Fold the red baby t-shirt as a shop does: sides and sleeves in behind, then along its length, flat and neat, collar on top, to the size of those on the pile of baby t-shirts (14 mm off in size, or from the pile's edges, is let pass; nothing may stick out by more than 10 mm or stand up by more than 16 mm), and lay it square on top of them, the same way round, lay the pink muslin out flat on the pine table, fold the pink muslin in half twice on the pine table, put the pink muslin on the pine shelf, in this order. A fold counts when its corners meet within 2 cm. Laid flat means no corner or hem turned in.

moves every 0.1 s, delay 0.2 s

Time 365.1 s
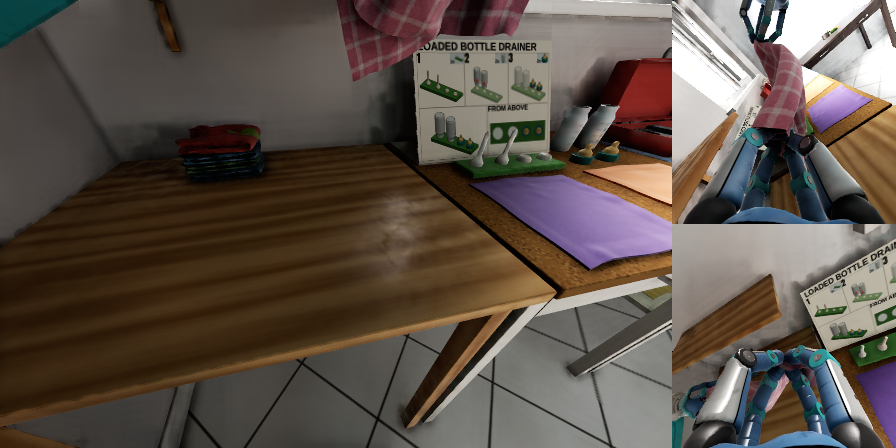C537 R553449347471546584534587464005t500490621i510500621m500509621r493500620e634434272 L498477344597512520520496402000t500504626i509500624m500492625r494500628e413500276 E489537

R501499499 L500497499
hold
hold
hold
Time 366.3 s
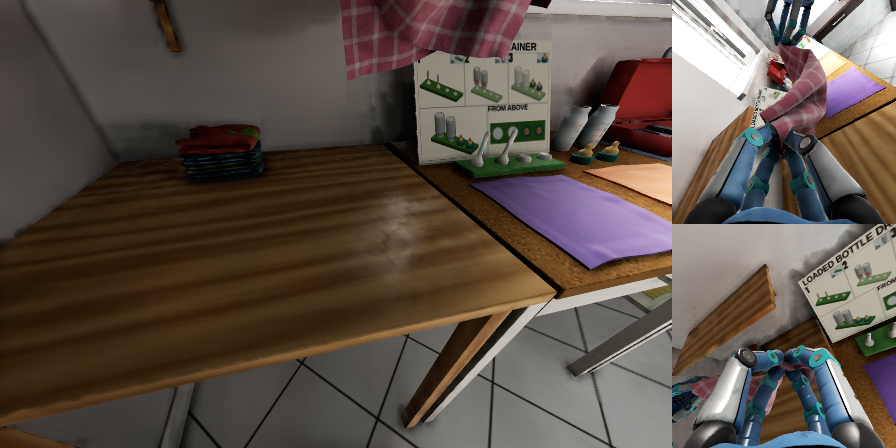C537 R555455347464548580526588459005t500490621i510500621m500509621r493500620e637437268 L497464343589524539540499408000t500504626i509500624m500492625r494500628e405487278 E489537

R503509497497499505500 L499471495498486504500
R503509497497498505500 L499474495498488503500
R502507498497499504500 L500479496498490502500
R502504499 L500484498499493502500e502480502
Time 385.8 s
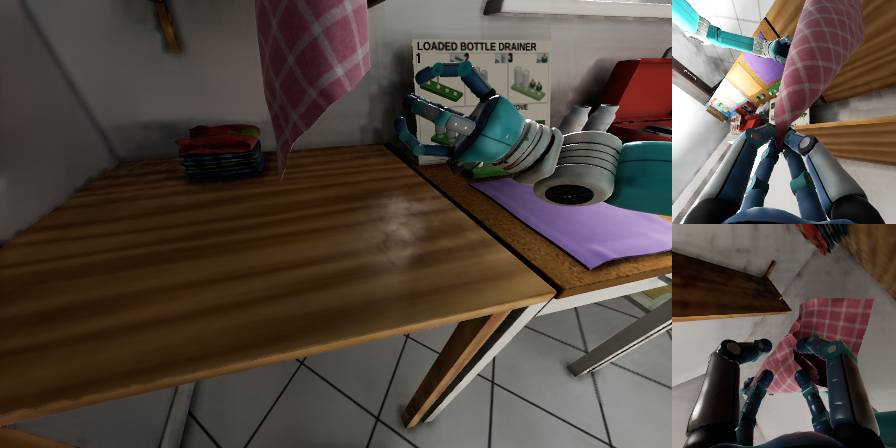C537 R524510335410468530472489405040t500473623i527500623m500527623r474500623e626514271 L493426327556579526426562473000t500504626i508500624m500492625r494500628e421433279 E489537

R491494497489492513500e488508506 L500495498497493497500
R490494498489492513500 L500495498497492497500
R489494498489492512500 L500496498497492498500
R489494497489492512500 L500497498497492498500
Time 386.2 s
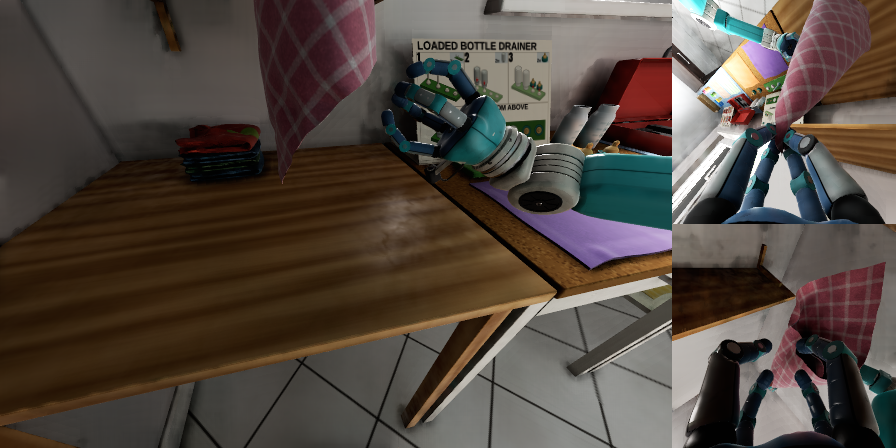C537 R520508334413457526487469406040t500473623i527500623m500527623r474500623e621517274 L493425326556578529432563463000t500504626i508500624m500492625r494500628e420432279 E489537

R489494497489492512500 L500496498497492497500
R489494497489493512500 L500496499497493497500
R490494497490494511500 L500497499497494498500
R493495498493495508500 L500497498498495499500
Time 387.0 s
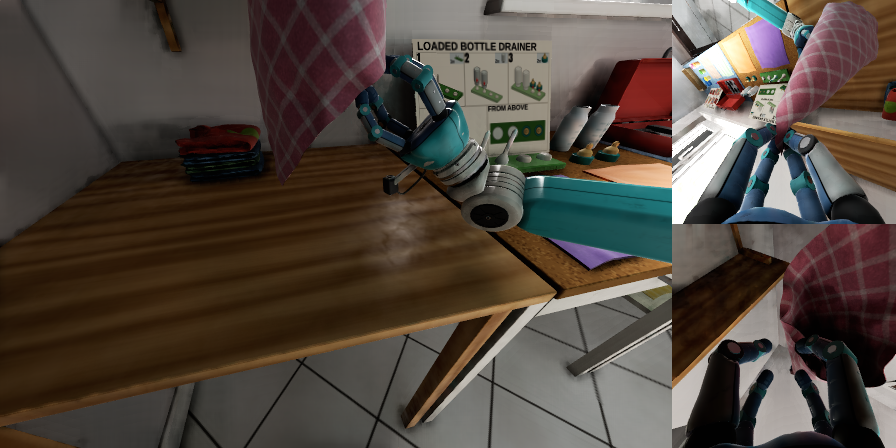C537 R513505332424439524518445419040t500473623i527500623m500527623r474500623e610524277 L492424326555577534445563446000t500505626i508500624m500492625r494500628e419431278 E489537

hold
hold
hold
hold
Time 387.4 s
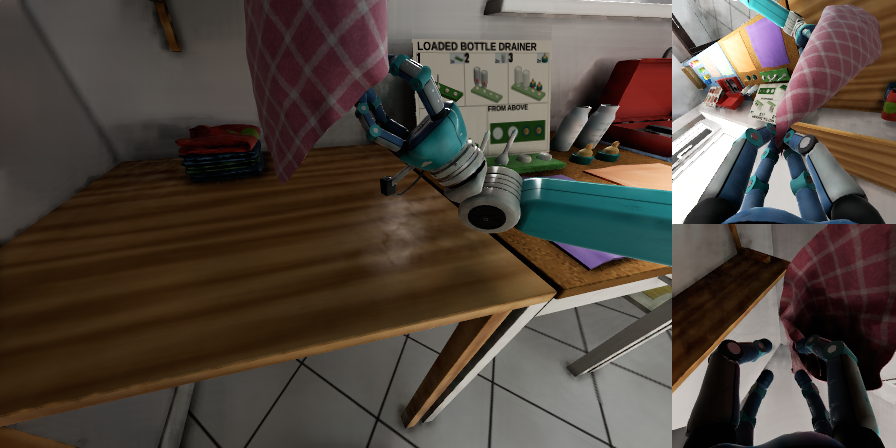C537 R512505332425439525520444420040t500473623i527500623m500527623r474500623e610525276 L492424326555576534445563445000t500505626i508500624m500492625r494500628e419431278 E489537

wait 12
R500496501501502502500t500503500i497500500m500497500r502500500
R499495503502504504500t500505500i494500500m500495500r504500500
R497494503503506507500t500505500m500495500
R497493503504508508500t500504500i495500500m500495500r504500500
R496492501505509509500t500502499i497500499m500497499r502500500
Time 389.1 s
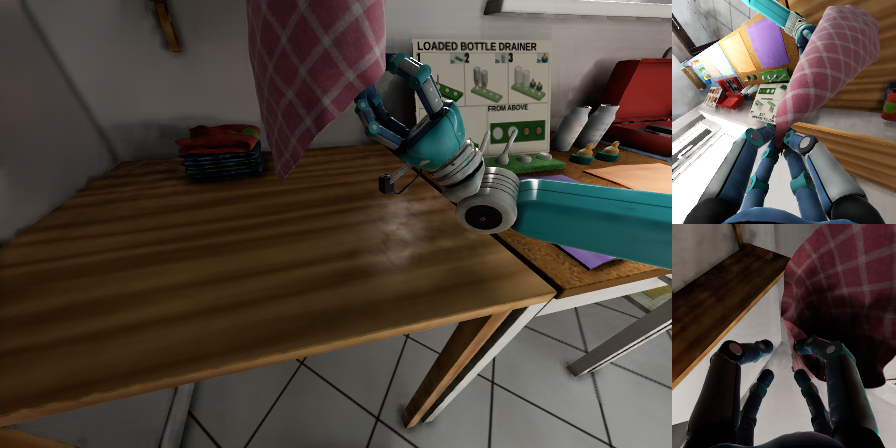C537 R512504333427436526519445418036t500476623i525500623m500525623r475500623e608526276 L492424326555576534445563445000t500505626i508500624m500492625r494500628e419431278 E489537

R495493500505509509500t500507497i490500496m500491496r509500497
R494494499504509509500t500501500i499500500m500499500r502500500
R494495499504508509500t500499501
R494495497503506506500
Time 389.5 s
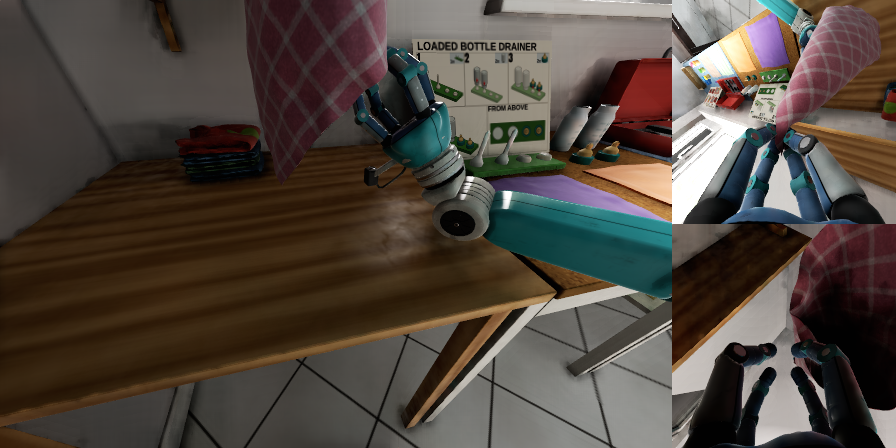C537 R511502334439426529515453413025t500481622i518500622m500519622r480500622e599533273 L492424326555577534445563445000t500505626i508500624m500492625r494500628e419431278 E489537

R493496495502504503500
R493496492i501500500
R493497490500500501500
R494497490
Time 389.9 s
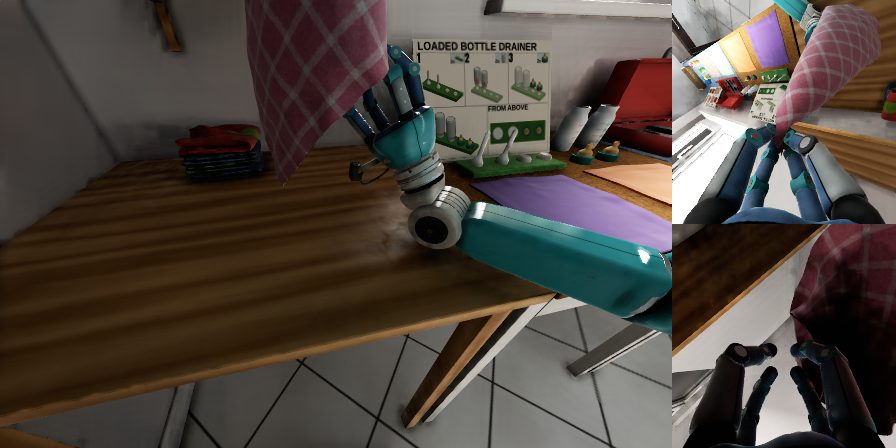C537 R508500333449420531511458410026t500480623i519500623m500519623r481500623e592537271 L492424326555576534445563445000t500505626i508500624m500492625r494500628e419431278 E489537

R496498492
hold
R499499498
hold
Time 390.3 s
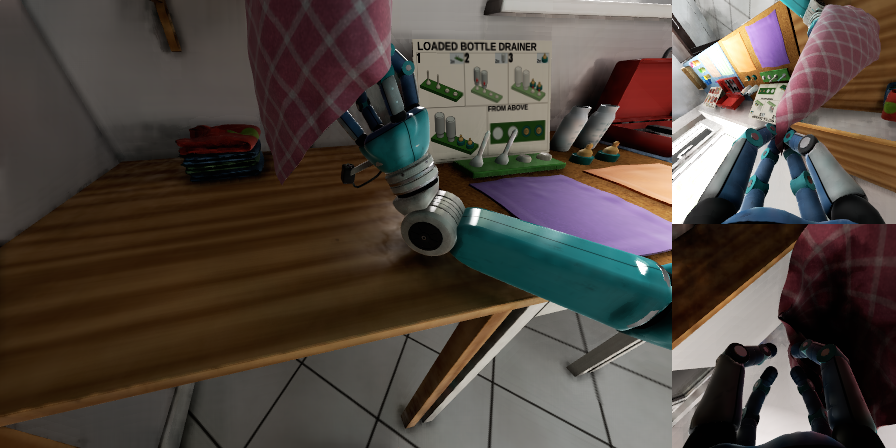C537 R506500329450419532511458410026t500480623i519500623m500519623r480500623e590538269 L492424326555576534445563445000t500505626i508500624m500492625r494500628e419431278 E489537

R500498499
hold
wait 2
R498497500
R496496501
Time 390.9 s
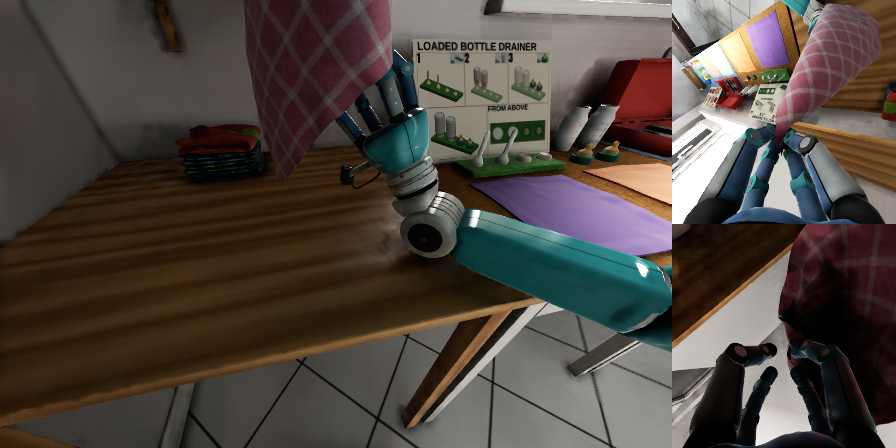C537 R505500329450419532511458410026t500480623i520500623m500519623r480500623e590538268 L492424326555576534445563445000t500505626i508500624m500492625r494500628e419431278 E489537

R495494500
R494493500
R495491499
R497490499
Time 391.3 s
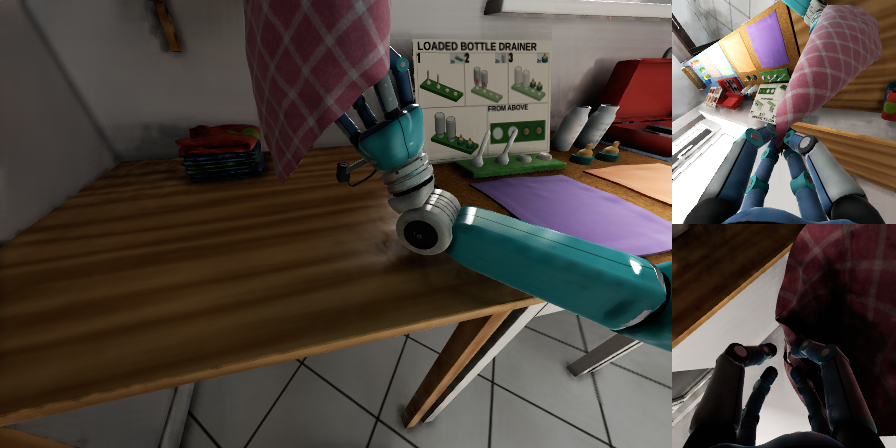C537 R504499329450419532511458410026t500480623i520500623m500519623r480500623e589538269 L492424326555576534445563445000t500505626i508500624m500492625r494500628e419431278 E489537

R499490499
R500490499
R500489499
R500489499e503497504
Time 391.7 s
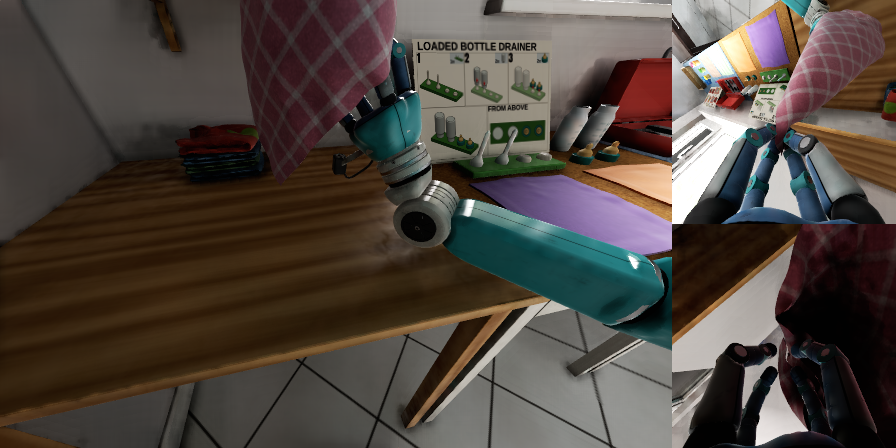C537 R502496329450419532511458410026t500480623i520500623m500519623r480500623e588538270 L492424326555576534445563445000t500505626i508500624m500492625r494500628e419431278 E489537

R500490499e503497504
R500491499e502499502
R501492499e501500500
R501494499
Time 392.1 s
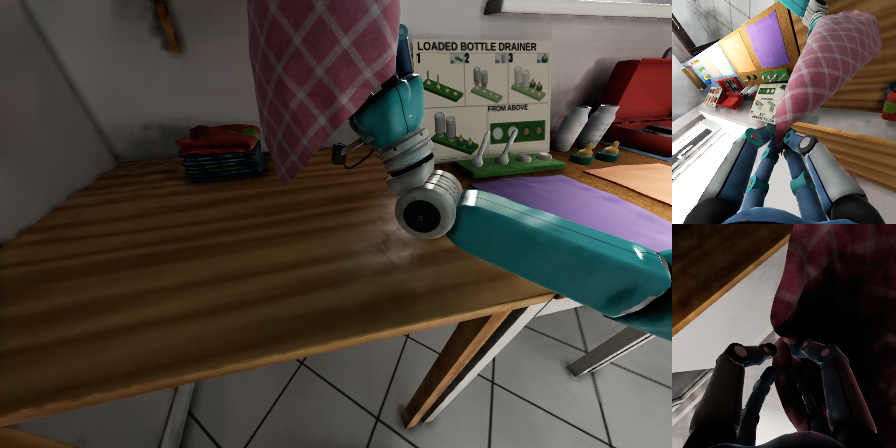C537 R502492329450419532511458410026t500480623i520500623m500519623r480500623e588537271 L492424326555576534445563445000t500505626i508500624m500492625r494500628e419431278 E489537

R500496499
hold
hold
hold
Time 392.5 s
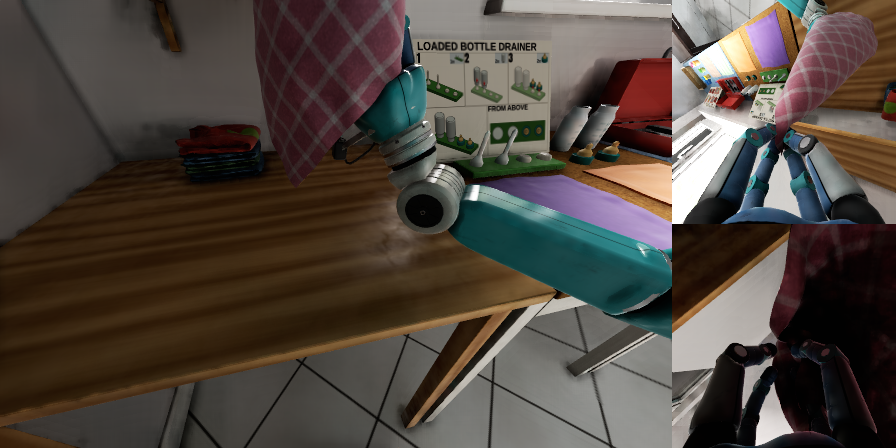C537 R502490329450419532511458410026t500480623i520500623m500519623r480500623e589537271 L492424326555576534445563445000t500505626i508500624m500492625r494500628e419431278 E489537

hold
hold
hold
hold
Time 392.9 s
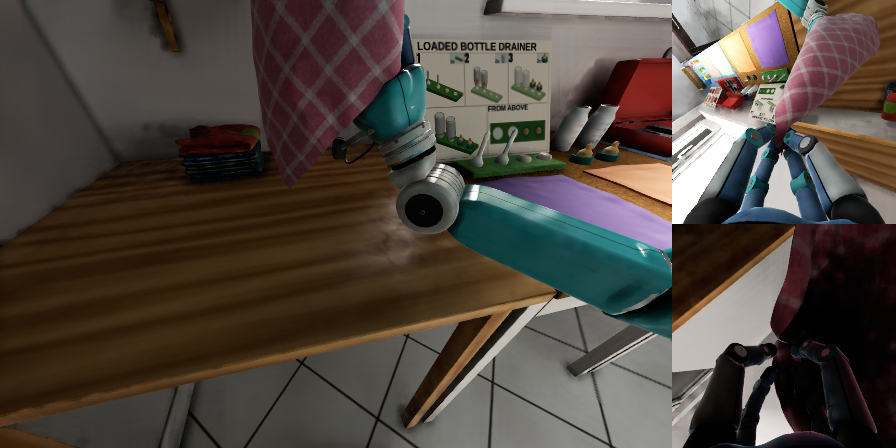C537 R502490329450419532511458410026t500480623i520500623m500519623r480500623e589537271 L492424326555576534445563445000t500505626i508500624m500492625r494500628e419431278 E489537

hold
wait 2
R502498500t500492500i508500500m500508500r492500500
R503498502
R503497503m500507500
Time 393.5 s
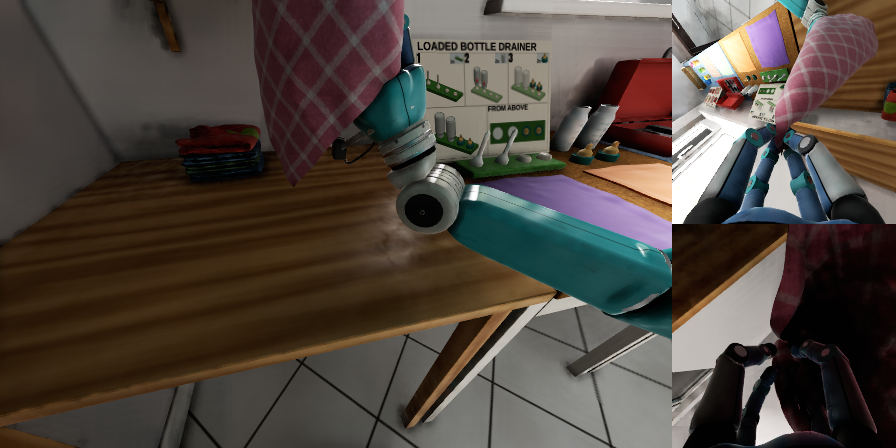C537 R502490329450419532511458410026t500480623i520500623m500519623r480500623e588537271 L492424326555576534445563445000t500505626i508500624m500492625r494500628e419431278 E489537

R502495502
R500491501
R499487501
R499484501
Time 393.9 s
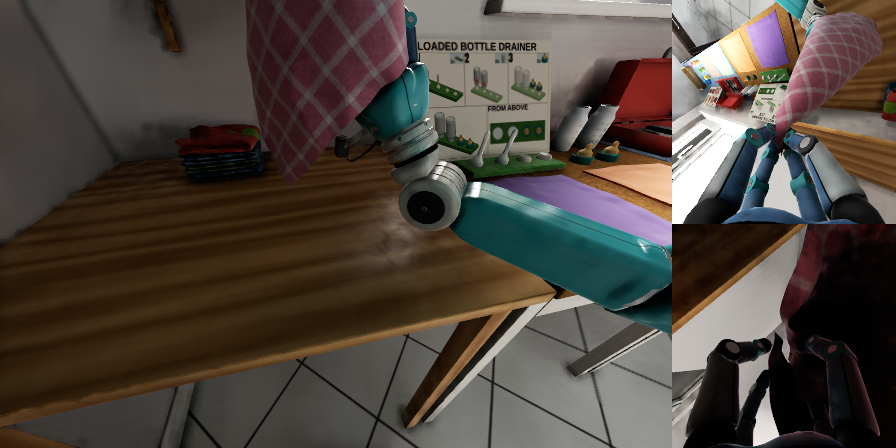C537 R503490330450419532511458410041t500473623i527500623m500527623r473500623e589537271 L492424326555576534445563445000t500505626i508500624m500492625r494500628e419431278 E489537

R499485500
R500489499
R500495499
hold
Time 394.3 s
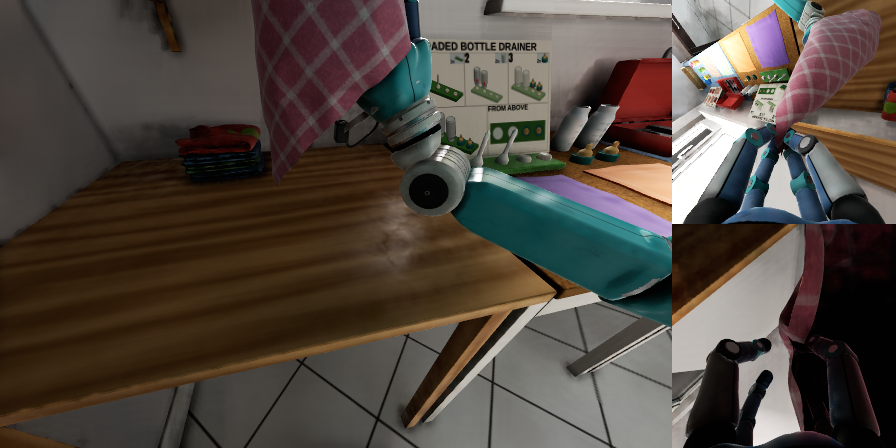C537 R503485331450419532511458410042t500472623i527500623m500528623r473500623e588536273 L492424326555576534445563445000t500505626i508500624m500492625r494500628e419431278 E489537

hold
hold
hold
hold
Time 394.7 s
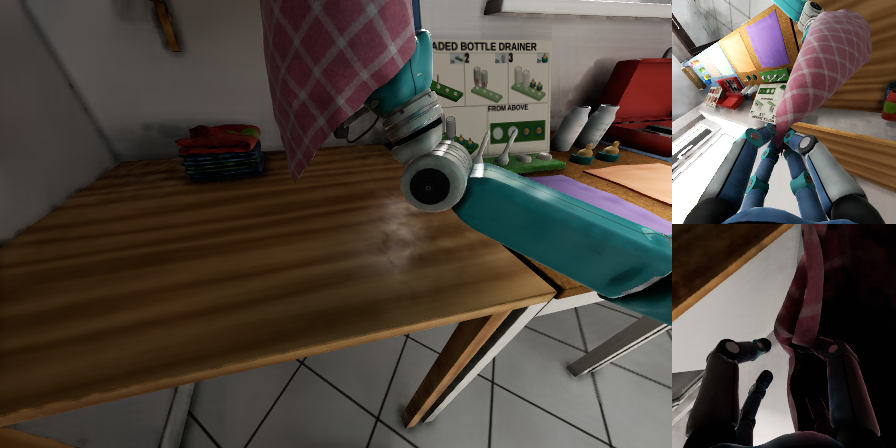C537 R503484331450419532511458410042t500472623i527500623m500528623r473500623e588536273 L492424326555576534445563445000t500505626i508500624m500492625r494500628e419431278 E489537

hold
hold
hold
hold
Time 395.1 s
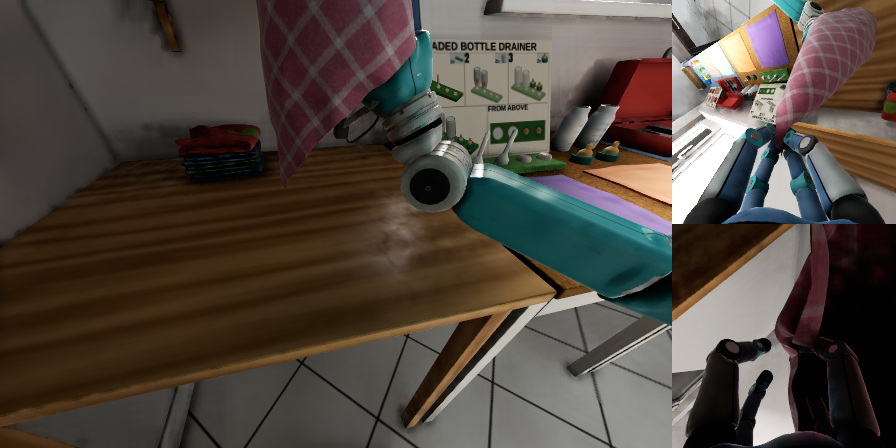C537 R503484331450419532511458410042t500472623i527500623m500528623r473500623e588536273 L492424326555576534445563445000t500505626i508500624m500492625r494500628e419431278 E489537

hold
hold
hold
hold
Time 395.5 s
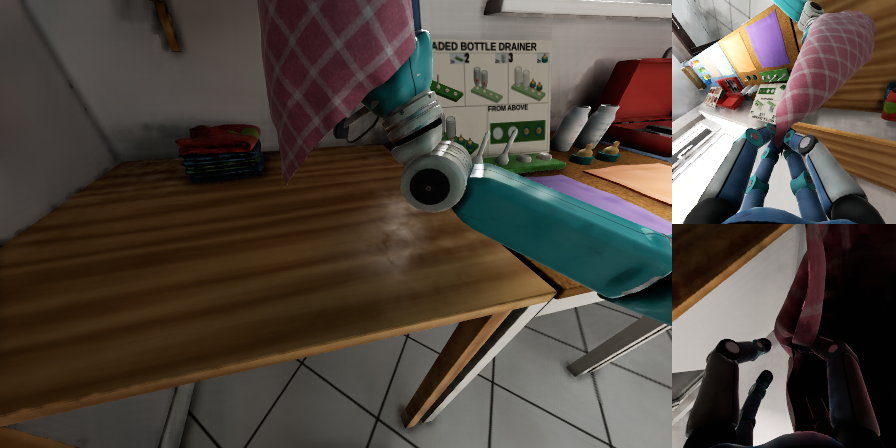C537 R503484331450419532511458410042t500472623i527500623m500528623r473500623e588536273 L492424326555576534445563445000t500505626i508500624m500492625r494500628e419431278 E489537

hold
hold
hold
hold
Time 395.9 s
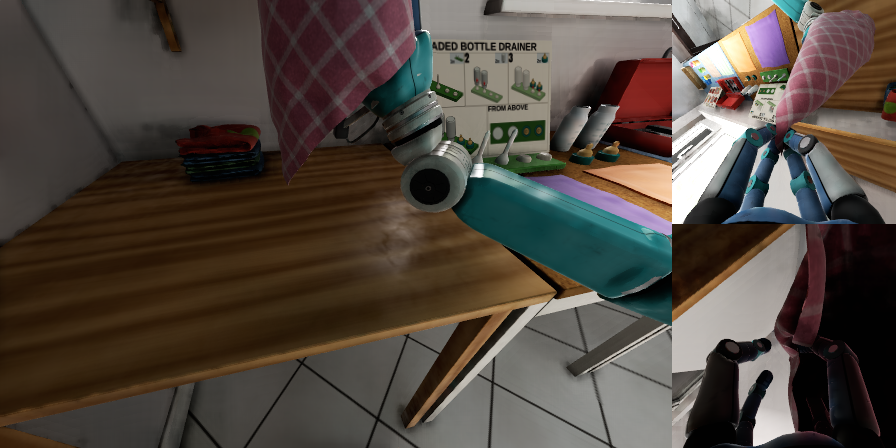C537 R503484331450419532511458410042t500472623i527500623m500528623r473500623e588536273 L492424326555576534445563445000t500505626i508500624m500492625r494500628e419431278 E489537

hold
R502501497t500503500i497500500m500497500r502500500
R504504495t500509500i491500500m500491500r508500500
R505505493t500502499i497500499m500497499r502500499
R504504493t500507498i490500497m500490497r510500497
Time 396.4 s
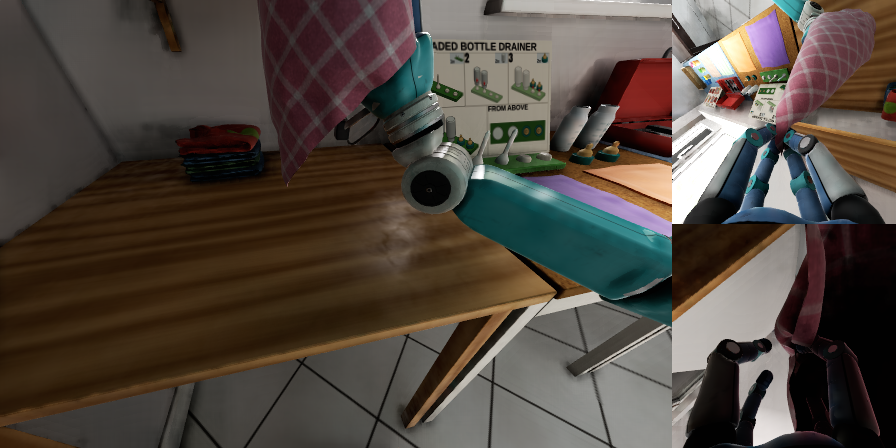C537 R503485331450419532511458410039t500474623i526500623m500526623r473500623e589537272 L492424326555576534445563445000t500505626i508500624m500492625r494500628e419431278 E489537

R502503496t500505500i495500500m500495500r504500500
R501500498t500503501i497500501m500497501r502500501
Rt500502501i499500501m500499501r501500502
Rt500502499i497500499m500498499r502500499
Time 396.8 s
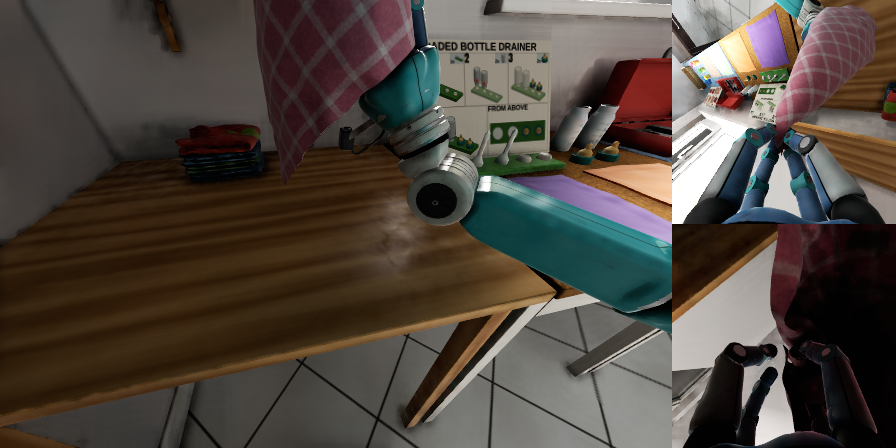C537 R505487329450419532511458410023t500482622i518500622m500518622r481500622e590537270 L492424326555576534445563445000t500505626i508500624m500492625r494500628e419431278 E489537

Rt500508497i489500496m500489496r510500496
Rt500501499i498500499m500498499r502500499
Rt500504499i494500498m500494498r506500498
Rt500496502i505500502m500505502r497500502
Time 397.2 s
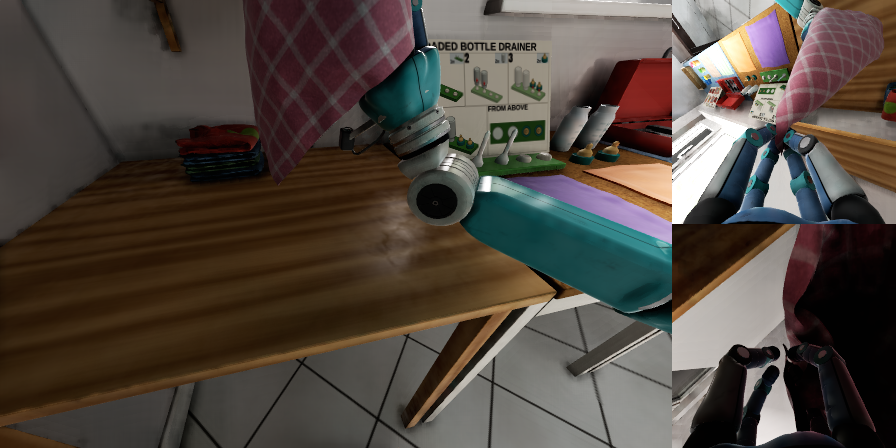C537 R505487329450419532511458410014t500486621i513500621m500513621r485500621e591537270 L492424326555576534445563445000t500505626i508500624m500492625r494500628e419431278 E489537

Rr497500502
hold
Rm500502501
Rr499500501
